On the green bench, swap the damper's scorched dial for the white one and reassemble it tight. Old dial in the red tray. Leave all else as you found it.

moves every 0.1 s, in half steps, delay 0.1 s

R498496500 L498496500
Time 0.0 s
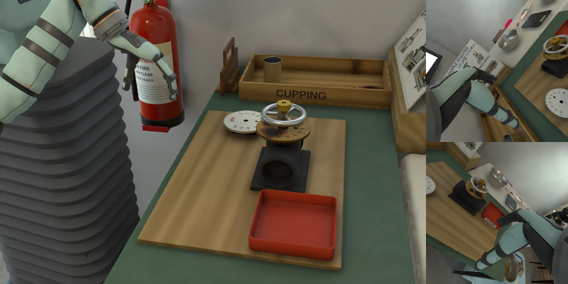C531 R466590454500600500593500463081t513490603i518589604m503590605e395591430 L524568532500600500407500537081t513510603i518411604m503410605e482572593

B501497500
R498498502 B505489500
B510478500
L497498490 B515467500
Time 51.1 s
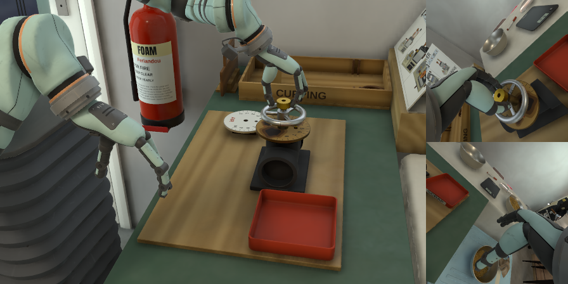C531 R469590382500600500593500463081t513490603i518589604m503590605e397591358 L529605465499600501403499523030t513483604i518440606m503439606e480572538

L496496500498600500500i500499500m500499499
L498496502498598500500t499500500
L500496504498598500500
L500496502500598502500
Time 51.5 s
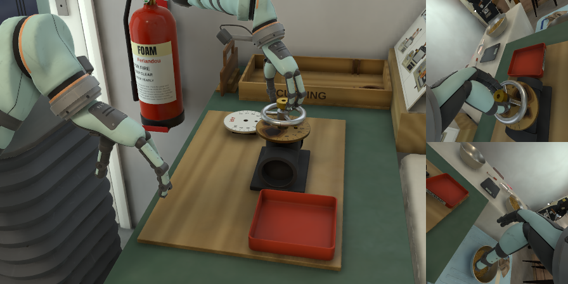C531 R469590382500600500593500463081t513490603i518589604m503590605e398591358 L529605466500600501446499584032t513483604i517439606m503438605e479566548

L500496500500598502500e521500458
L498498500498600500500
L498496500498600500500
L498496500500598500500
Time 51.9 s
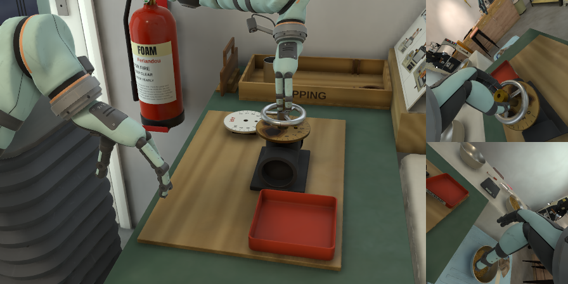C531 R469590382500600500593500463081t513490603i518589604m503590605e398591358 L529605466500600500519500598032t513483604i517439606m503438605e483565541

L496496500502596500500
L496496500502586500500
L498494500502572498500
L498496500502542498500
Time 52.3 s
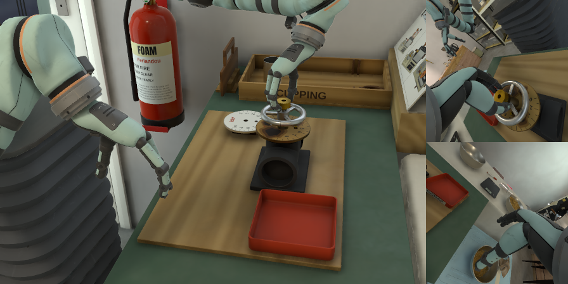C531 R469591382500600500593500463081t513490603i518589604m503590605e398591358 L529605466500600499577501564032t513483604i517439606m503438605e490560523

hold
hold
hold
L498496502500500500500
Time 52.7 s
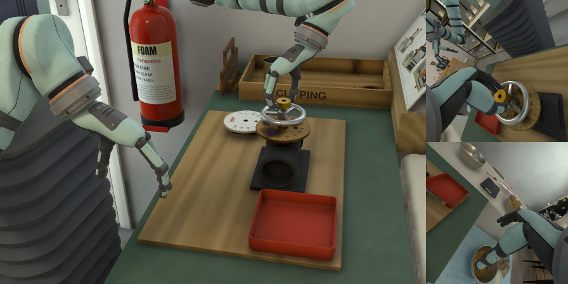C531 R469590382500600500593500463081t513490603i518589604m503590605e398591358 L529605466500600500584500554032t513483604i517439606m503438605e491558517

L498496500500498500500t500495500i500506500m501505500
L496498500500494500500
L496498502500482500500i500506500m500505500
L496496502500466500500t500501500i500506500m500505500
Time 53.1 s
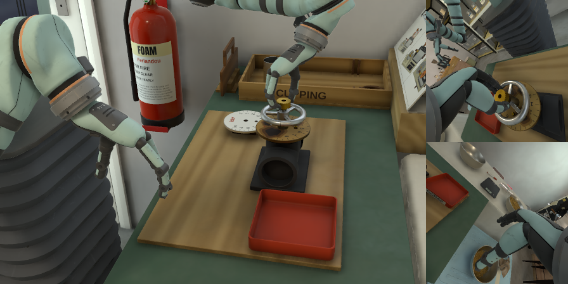C531 R469591382500600500593500463081t513490603i518589604m503590605e398591358 L529605466500600500582500557026t512481605i517443606m504442605e491558518

L496496500500446500500i500502500m500505500
L498498500500422500500m500505500
L498498500500408500500t501495499i500504498m500501499
L498498502500404498500t501489498i500508497m500502498
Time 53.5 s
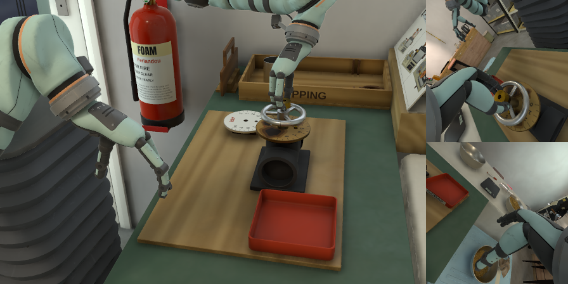C531 R469590382500600500593500463081t513490603i518589604m503590605e398591358 L529605466500600501545499589024t512482605i518445606m503445606e488562530

L500496502498404498500t501485497i500511497m500504498
L500496502498404500500m500505498
L500496500498404500500m500506498e479500540
L500496500498404498500
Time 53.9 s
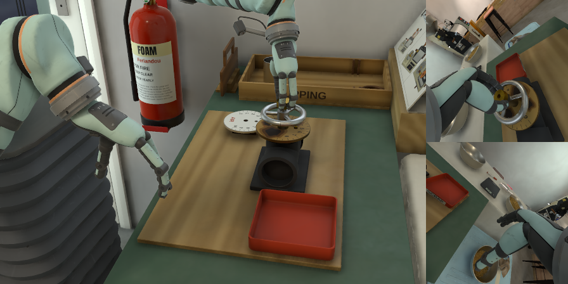C531 R469590382500600500593500463081t513490603i518589604m503590605e398591358 L529605466499600501474499596021t513478604i519446606m503444605e482564545

L500496502500404498500
L500498502500404500500
L500496502500404500500
L498496502500402498500e510530451
